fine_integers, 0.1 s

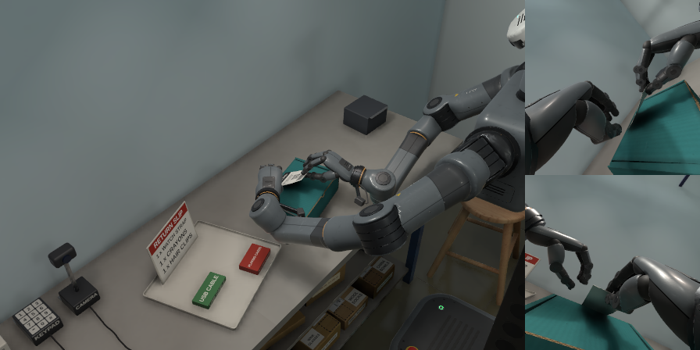R 537 221 137, 80 29 -52, 55 -3 83, 0, tips 17 41 123, 24 52 124, 6 54 124, -13 51 120. L 589 308 131, 40 -53 -75, -44 60 -67, 14, tips 17 -31 123, 25 -62 124, 6 -62 125, -14 -62 121. Camera -162 1241 1165, 50 -58 -64, -78 -62 -4
53689,22097,13681,15805,18004,11762,0,1721,4094,12276,2397,5248,12427,560,5406,12431,-1295,5112,12013,58942,30771,13144,-8574,26042,-9929,1397,1655,-3150,12330,2488,-6209,12434,560,-6185,12455,-1394,-6222,12109

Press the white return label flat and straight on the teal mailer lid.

52737,21926,11962,15754,18037,11744,0,1864,5165,11886,2307,4448,12122,560,4948,12164,-1318,5001,11979,59544,29612,12622,-8581,26024,-9928,1433,1647,-3128,12343,2455,-6232,12439,560,-6205,12463,-1438,-6212,12113
